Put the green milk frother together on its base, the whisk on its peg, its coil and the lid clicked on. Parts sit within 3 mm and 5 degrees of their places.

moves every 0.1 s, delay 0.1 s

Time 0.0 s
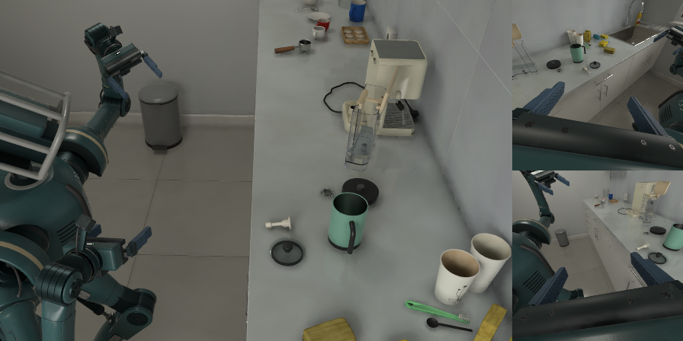C538 R432684437526531592596483478110e403739368 L423665561567540437427521435110e382714619

hold
R500498500 L500498500
R500494500e500494500 L500494500e500494500
R500488500e499488500 L500488500e501488500
R500482500e499482500 L500482500e501482500
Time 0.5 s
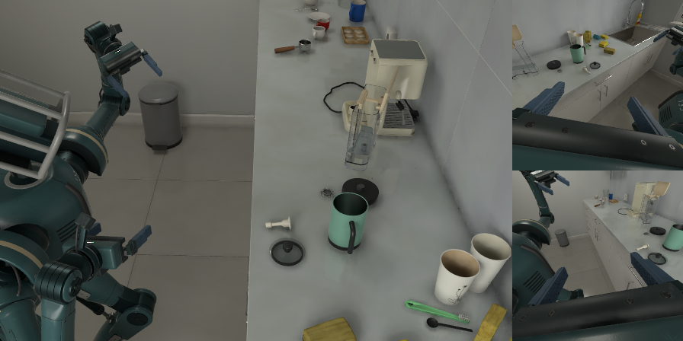C538 R433683437526531592596483478110e403738368 L423663561567540437427521435110e382713619

R500477500e501477500 L500477500e499477500
R500472500e503473499 L500472500e496472501
R500475500e502475499 L500475500e497474500
R500480500e500480500 L500480500e500480500
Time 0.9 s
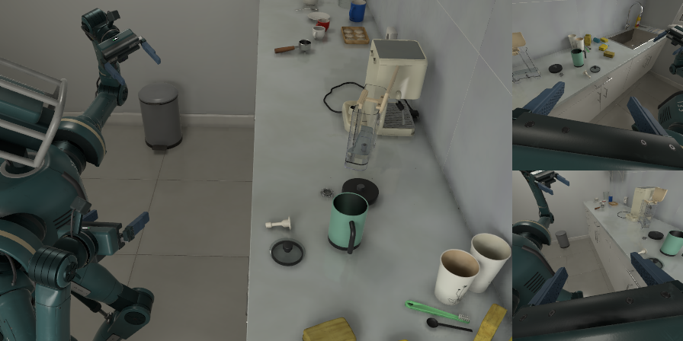C538 R432671437526531591596483478110e404726367 L423652561567540437427520435110e381701619

R500481500e500481500 L500481500e501481500
R500482500e500483500 L500483500e501483500
R500483500e500483500 L500483500e500483500
R500482500e500483500 L500482500e500482500
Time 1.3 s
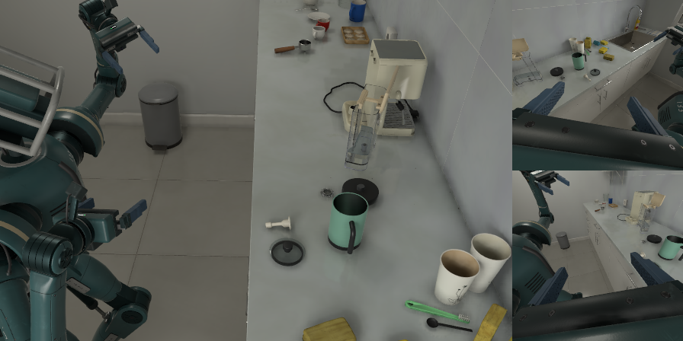C538 R432665437526531591596483478110e404720367 L423646561567540437427521435110e381695619

R500482500e500482500 L500481500e500481500
R500482500e500482500 L500482500e500482500
R500482500e500482500 L500483500e500483500
R500482500e500482500 L500483500e500483500
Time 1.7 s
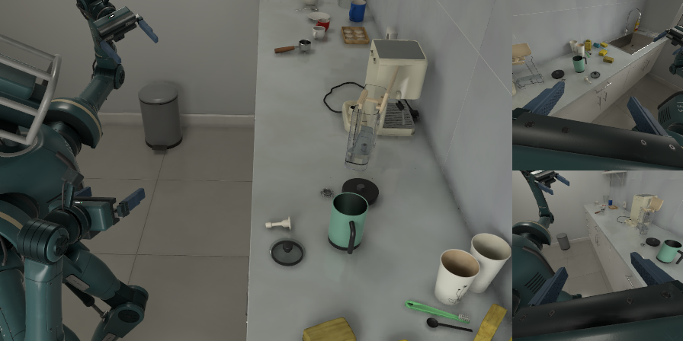C538 R432656437526531592596483478110e404711367 L423637561567540437427521435110e381686619

R500483500e499483500 L500483500e500483500
R500482500e499482500 L500481500e500481500
R500480500e500480500 L500480500e500480500
R500481500e500481501 L500481500e501481500
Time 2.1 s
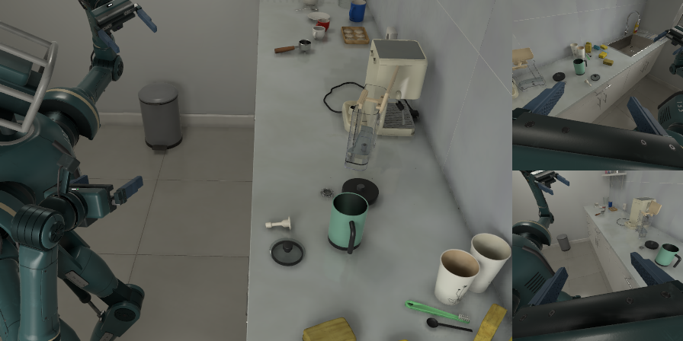C538 R432648437526531592596483478110e404703367 L423629561567540437427521435110e381678619

R500481500e499481501 L500481500e501481500
R500483500e498483501 L500483500e503483499
R500487500e498487500 L500488500e504488499
Re498493500 L500494500
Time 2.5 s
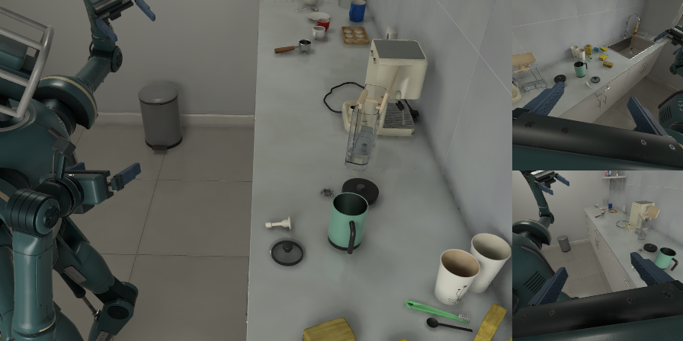C538 R432641437526531592596483478110e403696368 L423622561567540437427521435110e382671619

hold
L500499500
R500499500
hold
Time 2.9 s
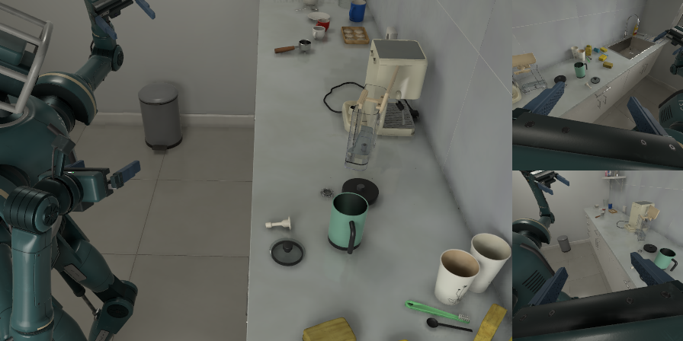C538 R432641437526531592596483478110e403696368 L423622561567540437427521435110e382671619

hold
B504502501
B513506502
B526512504
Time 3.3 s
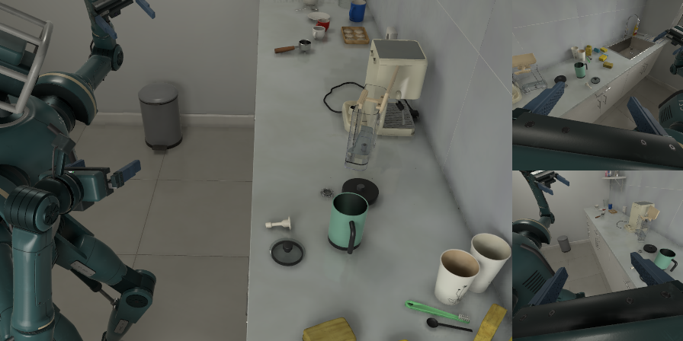C538 R433641437526530592596483478110e403695368 L423621561567540438427521435110e382671619

B538517506
B547522508
B554525509
B558527510
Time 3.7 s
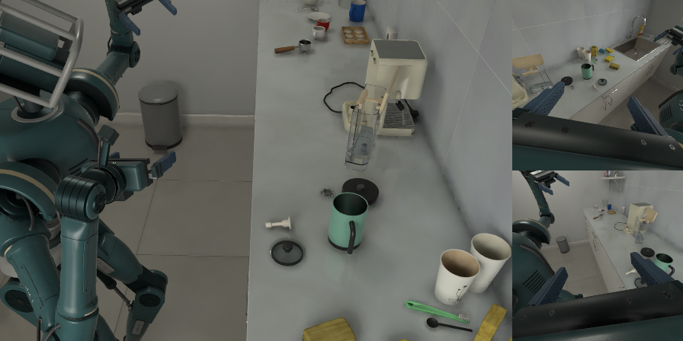C538 R455641447524530592597483480110e427695377 L442622570568540439428521433110e400671627

B559527510
B556527510
B552524509
B544521507
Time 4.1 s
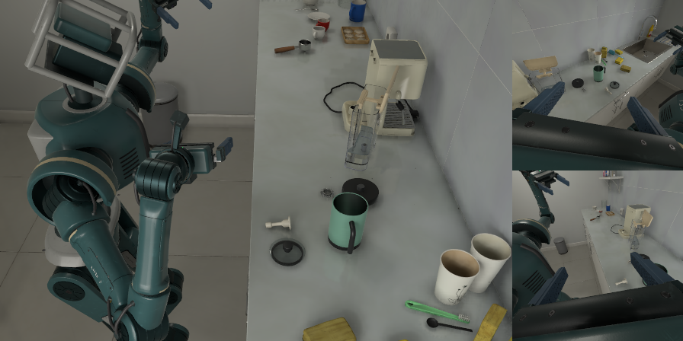C538 R481641459521531593597483483110e455695388 L465622582570540441430520431110e421671638

B535516506
B523511504
B511505502
hold
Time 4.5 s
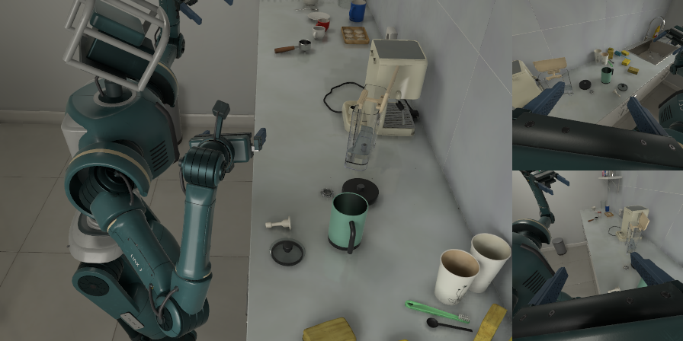C538 R493641465520531593597484484110e466695393 L475622588571540442431520430110e429671643

hold
hold
hold
hold
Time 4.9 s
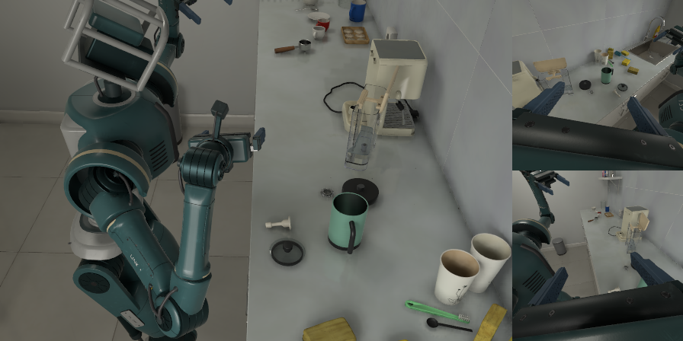C538 R492641465520531593597483484110e467695394 L474622587571540442431521430110e430671643

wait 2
L501500501
L504501502498500501500
L509502504496499502500
L515503507495498502500
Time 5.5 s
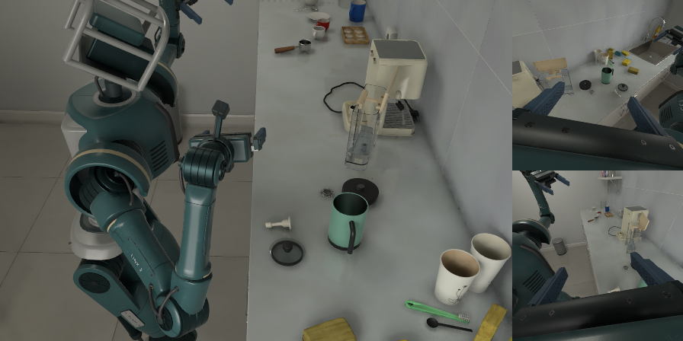C538 R492641465520531593597483484110e467695394 L475622588570540441431519430110e430672643

L521505509493498503500e511511498
L527508510491498505500e515515497
L533511510490498506500e516517496
L539515510489497507500e516519495
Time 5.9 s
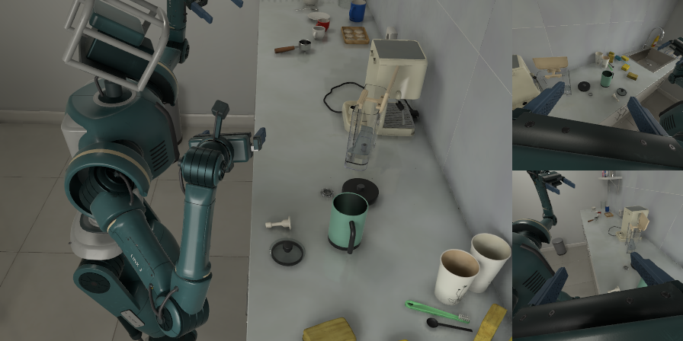C538 R492641465520531593597483484110e467695394 L483624591570538439432509427110e434676642

L544518508489497508500e521521493
L548523504489497509500e523521491
L552528499489497509500e526522488
L555533492490498510500e529523485
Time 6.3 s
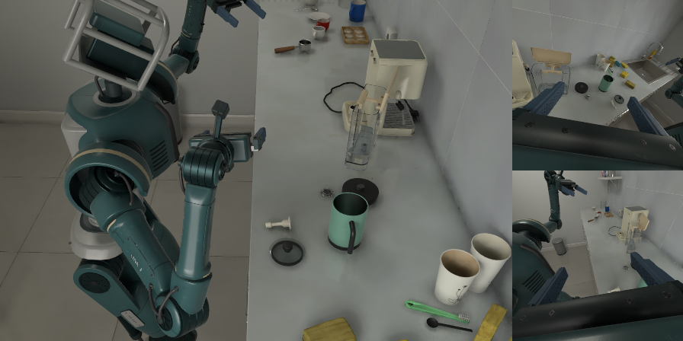C538 R492641465520531593597483484110e467695394 L504633594568536436436487425110e445686638

L557537484492498511500e532521482
L558541475494499512500e534519479
L557544466496500512500e535518476
L554545457498501511500e534516474
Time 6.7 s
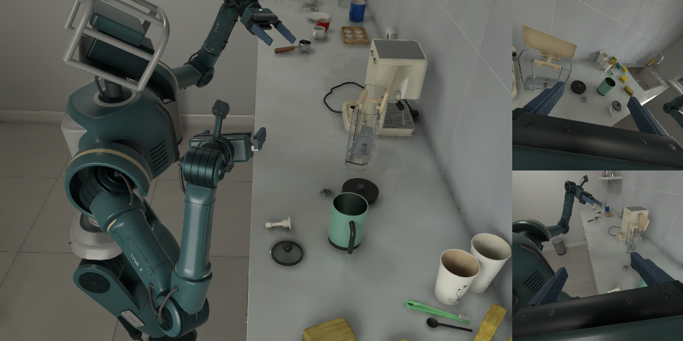C538 R492641465520531593597483484110e467695394 L525647588563539433440470426110e455692632

L549546448501501510500e534513471
L543546440503502509500
L537545434505503508500
L530543431508503507500
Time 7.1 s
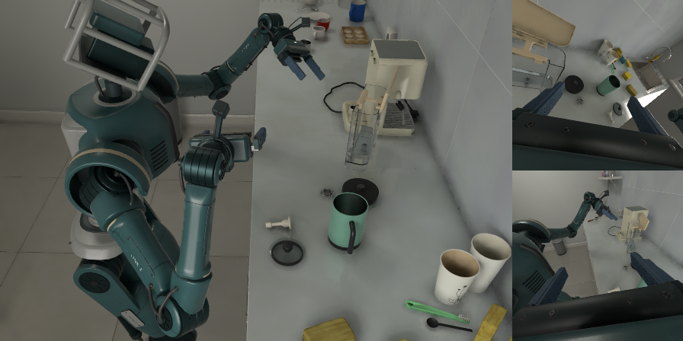C538 R492641465520531593597483484110e467695394 L548669564554550432443461427110e474699617

L523541430510504504500
L516538430511505502500e526500466
L510535433511505500500e523497467
L505531437512505499500e520496468
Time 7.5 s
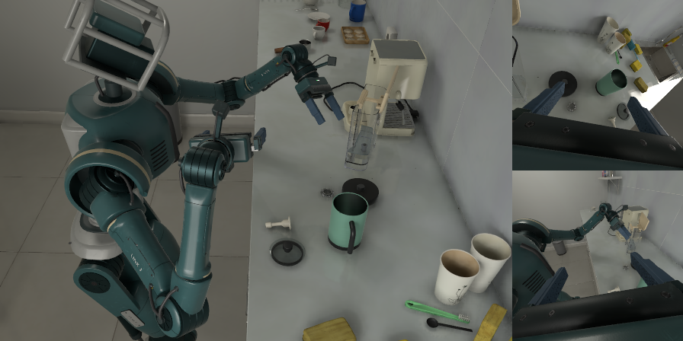C538 R492641465520531593597483484110e467695394 L557686535546563437441469426110e485698602

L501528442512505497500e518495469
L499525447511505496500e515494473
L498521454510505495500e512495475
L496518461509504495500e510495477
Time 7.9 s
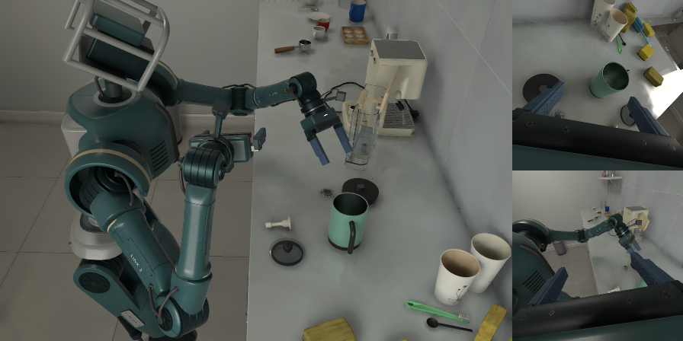C538 R492641465520531593597483484110e467695394 L558696513545570444435482426110e491697593

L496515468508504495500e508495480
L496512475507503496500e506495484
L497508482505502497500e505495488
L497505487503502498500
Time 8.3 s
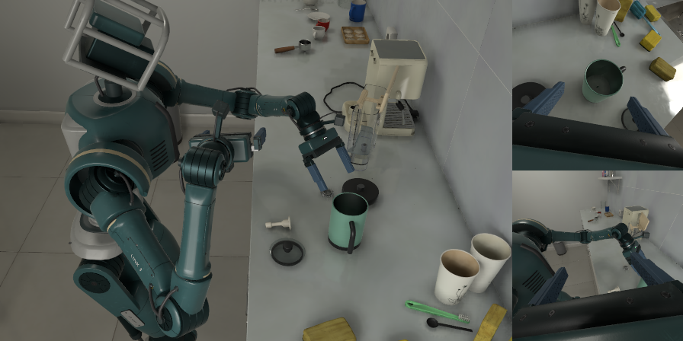C538 R492641465520531593597483484110e467695394 L557703498547574451430497429110e495694583

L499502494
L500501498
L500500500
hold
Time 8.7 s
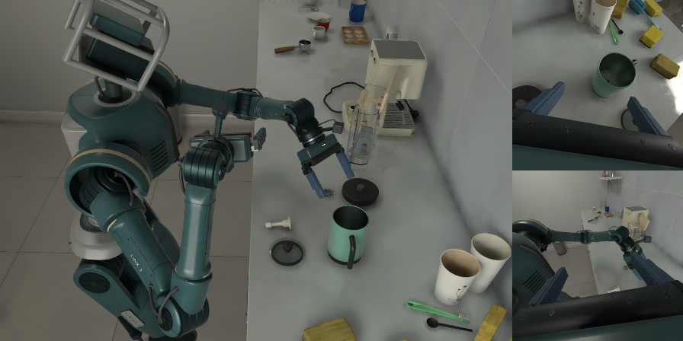C538 R492641465520531593597483484110e467695394 L556704496547574452429500430110e495694582

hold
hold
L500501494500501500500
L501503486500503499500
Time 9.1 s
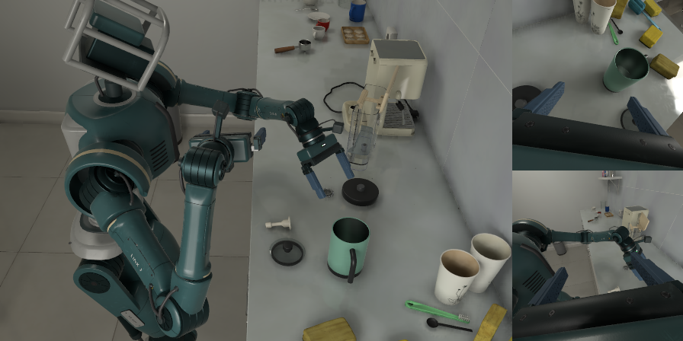C538 R492641465520531593597483484110e467695394 L556704496547574452429499430110e495694582

L501505472501506499500
L501506462501509500500
L500507457501511500500
L500507459500511499500
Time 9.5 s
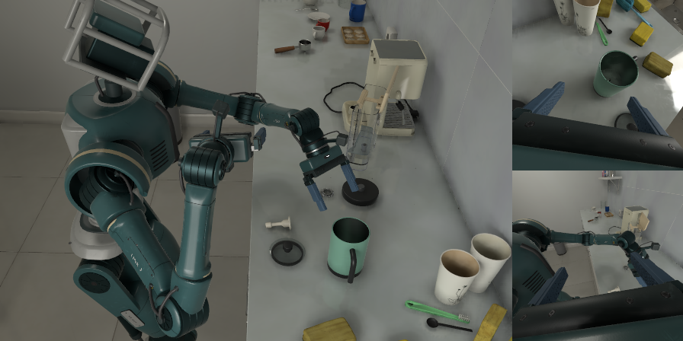C538 R492641465520531593597483484110e467695394 L557707481541575448421501439110e498692570

L501505468500508499500
L501503479500505500500
L500501490
hold
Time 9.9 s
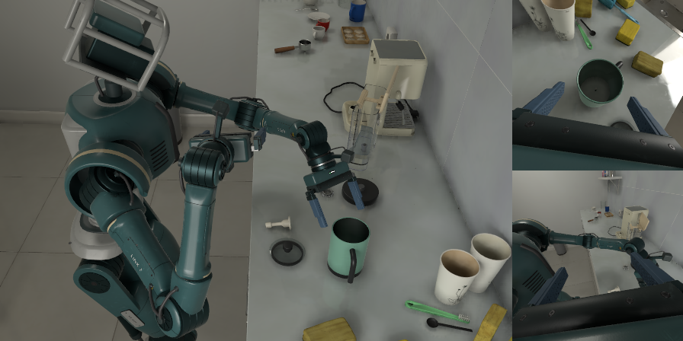C538 R492641465520531593597483484110e467695394 L557708471537575445416501446110e498691563

hold
L497496503
L494492504
L494493502500498500500
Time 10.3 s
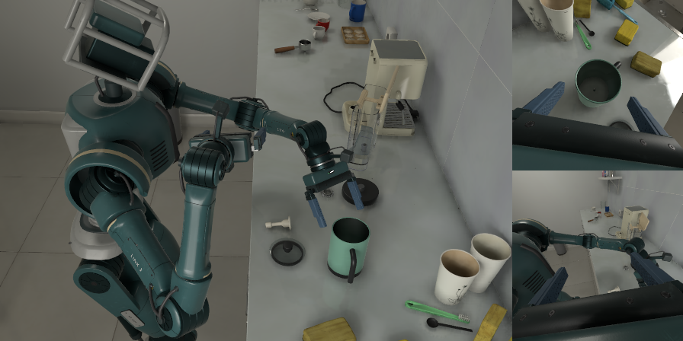C538 R492641465520531593597483484110e467695394 L556707472537575444416501446110e498691563

L497499497500496500500
L506513489500494500500
L515526482500492500500
L518531480501492500500
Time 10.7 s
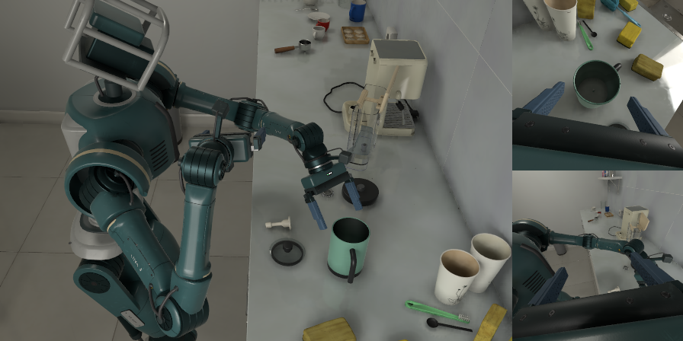C538 R492641465520531593597483484110e467695394 L558711468541574448421501439110e498691559

L516528481500494500500
L513522485500497500500
L510517489500499499460
L506510493500500499460
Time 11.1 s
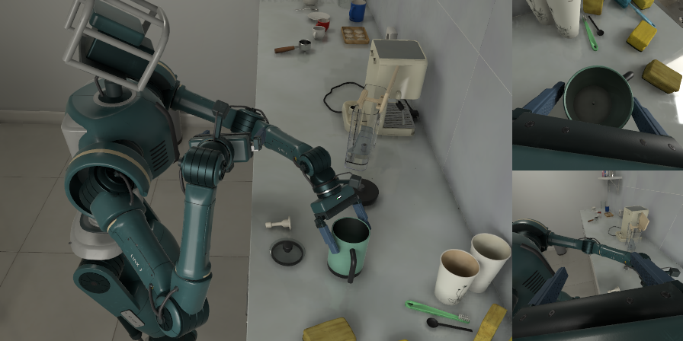C538 R492641465520531593597483484110e467695394 L564721462544575450424502435106e496692549

L503506497500500500460
L501503499500500500460
L501502500500500500490
L501502500500500500490
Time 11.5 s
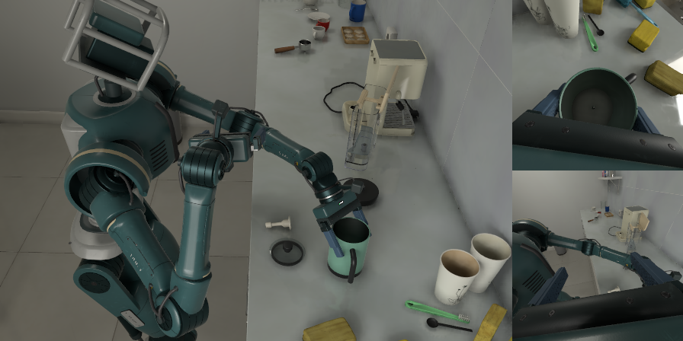C538 R492641465520531593597483484110e467695394 L565722461545574450424502435093e496692548

L501502500500499500490
hold
hold
L501498500
L501492500
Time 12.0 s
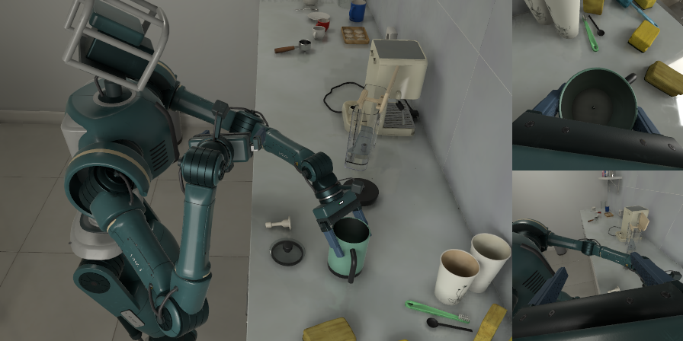C538 R492641465520531593597483484110e467695394 L565722461545574450425502434093e496692548

L501481500500498500500
L500469501500496500500
L503463512500495500500
L508466526500493500500
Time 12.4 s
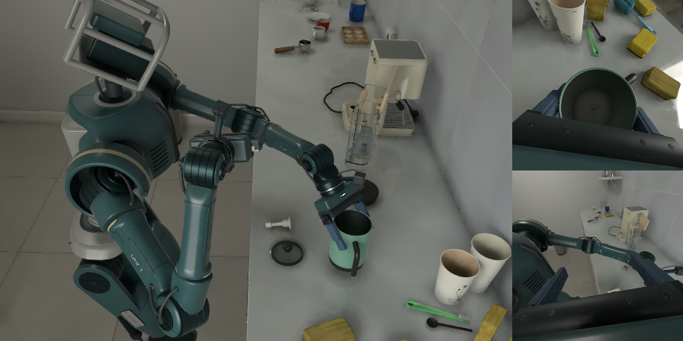C538 R492641465520530593597483484110e467695394 L565712463547575453428502431093e497687549

L513475541499492499500
L516484550499491499500e504504534
L517490554500490500500e502505534
L517493554500489500500
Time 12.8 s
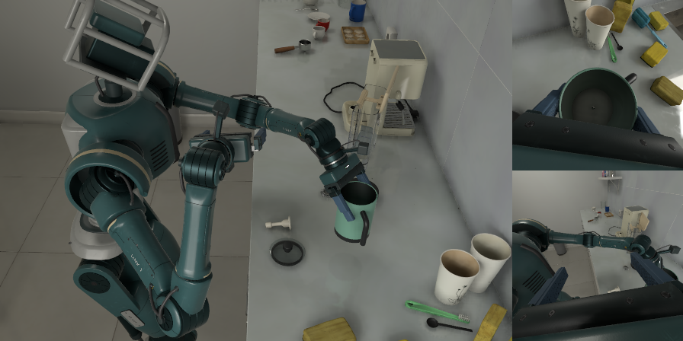C538 R492641465520531593597483484110e467695394 L570705479552574458436501423093e499686559

L517495554500489500500
L517496555500490500500
L517496555500490500500
L517497554500490500500
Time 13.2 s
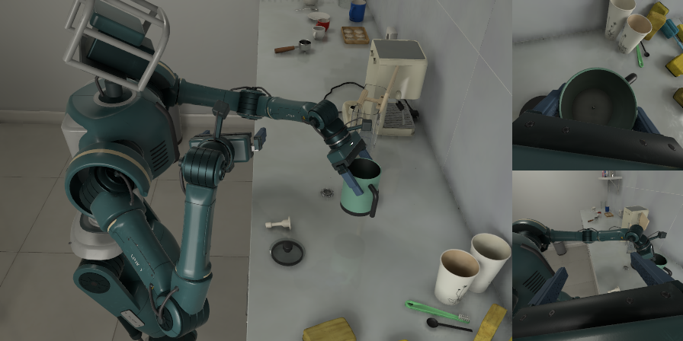C538 R492641465520531593597483484110e467695394 L578703502558574466449501414093e499687572

L517497553500491500500
L516497551500492500500
L513497546500493500500
L511498537500495500500
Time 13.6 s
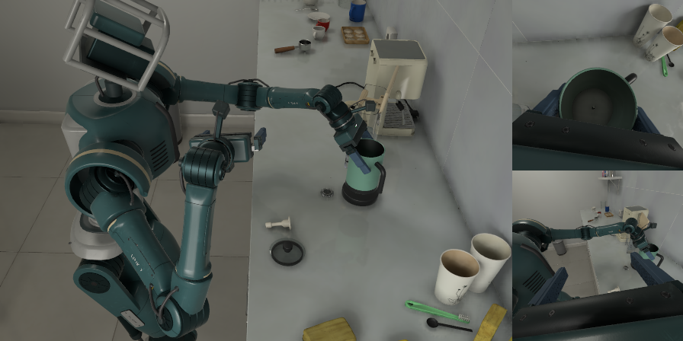C538 R492641465520531593597483484110e467695394 L585702526562574475461501408093e496687586

L508499525500497500500
L505499515500498499500
L501498507
hold
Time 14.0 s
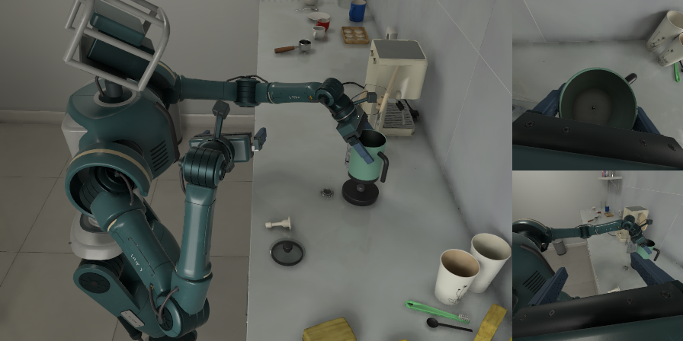C538 R492641465520531593597483484110e467695394 L587702534563574477464501407093e496686589

hold
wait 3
L499498499
hold
hold
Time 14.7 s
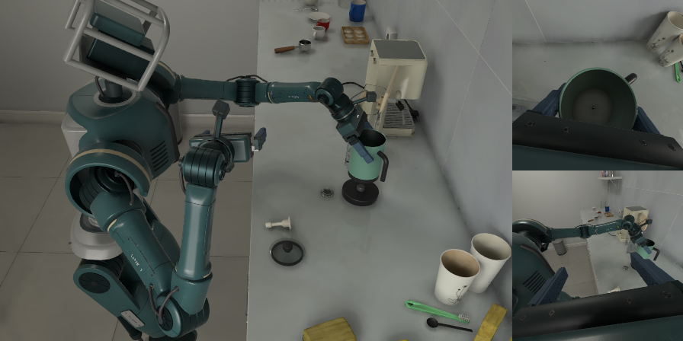C538 R492641465520531593597483484110e467695394 L587702534563574477464501407093e495686589

hold
L500502500
L500506500
L499514500
L499519500
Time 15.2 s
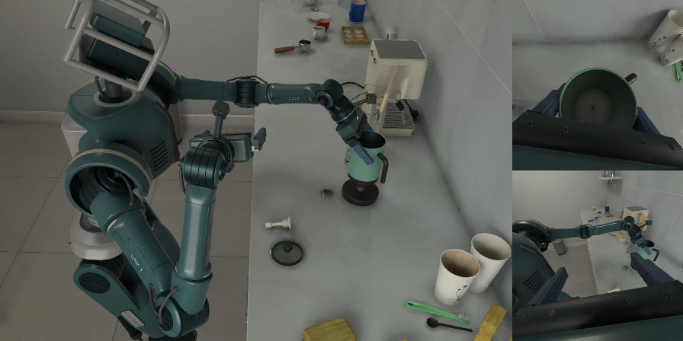C538 R492641465520531593597483484110e467695394 L587704534563574477464501407093e495687589

L499523500
L500521500501501500500
L499518501
L499513500500500500500
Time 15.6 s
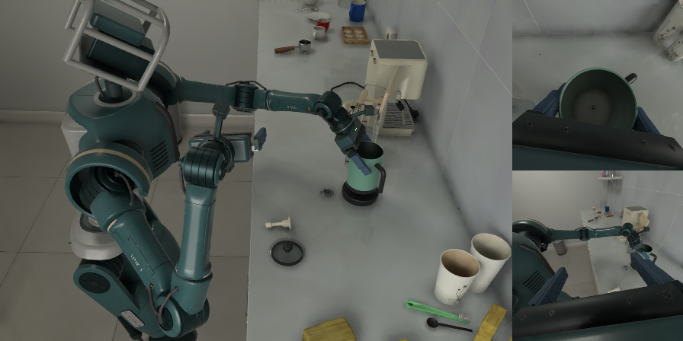C538 R492641465520531593597483484110e467695394 L587713534563574477463502407093e494691590

L499508500
L500504500
L500500500
hold
hold
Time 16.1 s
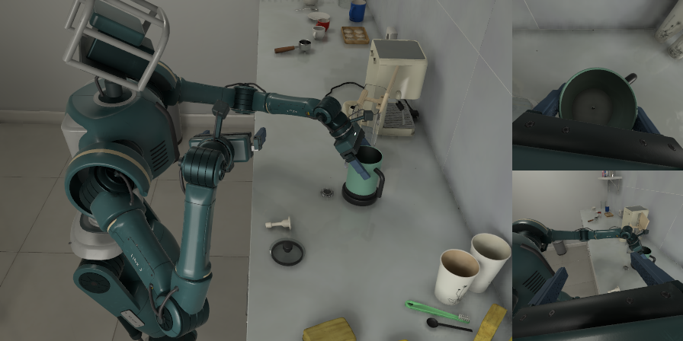C538 R492641465520531593597483484110e467695394 L587716534563574477463502407093e493693590

L500501500500500500517
L500500500
L497498501502501499500
L494494503504503499500
L489486506507507498500
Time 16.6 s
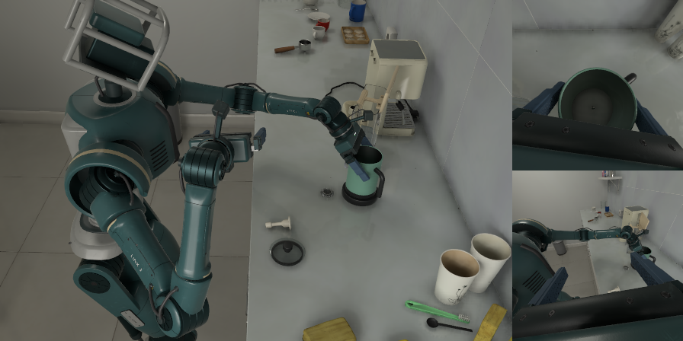C538 R492641465520531593597483484110e467695394 L586716534563574477462503407110e493693591

L483479507510511496500
L476472509516516495500
L470469510521520494460
L464476504524523493460
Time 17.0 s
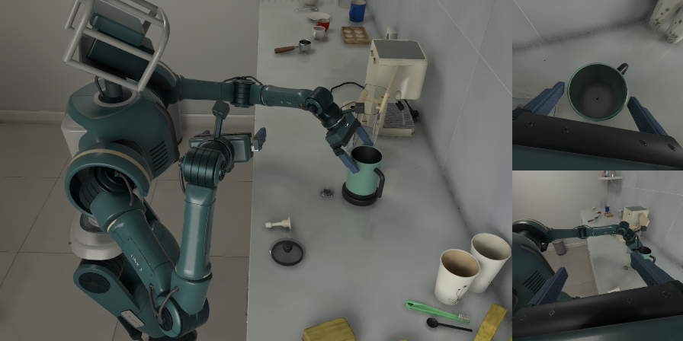C538 R492641465520531593597483484110e467695394 L580708536563574478450518415110e492690597

L458488495525526493460
L458499487527527493460
L460506483527527493460
L462512481527527494465
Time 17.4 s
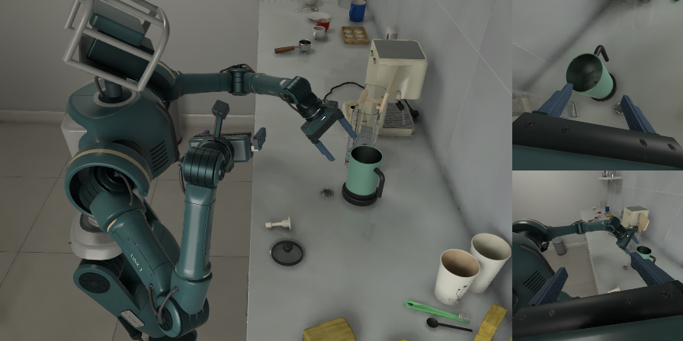C538 R492641465520531593597483484110e467695394 L562702534565575484427553456075e489683605

L464513482527527495500
L465514481527527495500
L466515480527527495500
L466516480527527496500
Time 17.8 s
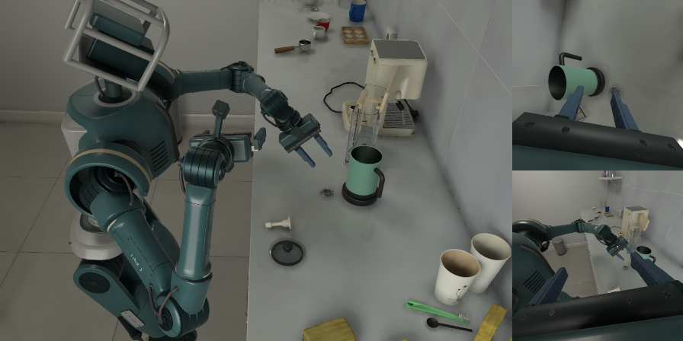C538 R492641465520531593597483484110e467695394 L548707527565575487425566503044e490681604

L467516480527527496500
L467516480527527497500
L466517479527527497500
L465519478527527497500
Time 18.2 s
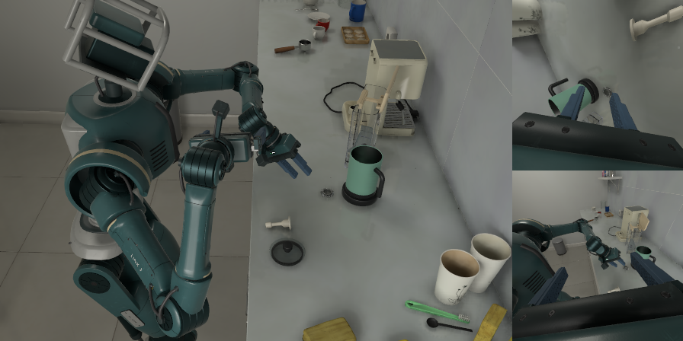C538 R492641465520531593597483484110e467695394 L533714518565576493443554562044e495677596

L465520477527527498500
L463521476526526499500
L462521475525525499500
L463521476523523499500
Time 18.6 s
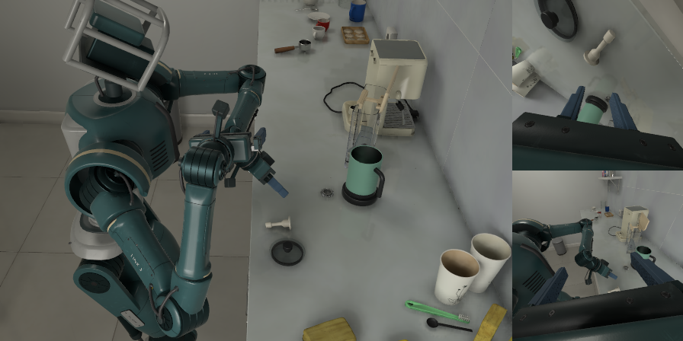C538 R492641465520531593597483484110e467695394 L518723508565576497476524594044e500675580

L468519479519519500500e505488455
L476514485513513500500e503488467
L485509490507507500500
L492505495503503501500
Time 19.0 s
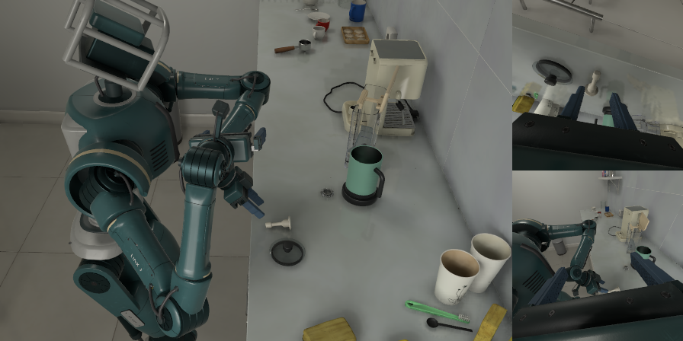C538 R492641465520531593597483484110e467695394 L506730500566575500500500600044e501671565

hold
hold
hold
L504504500
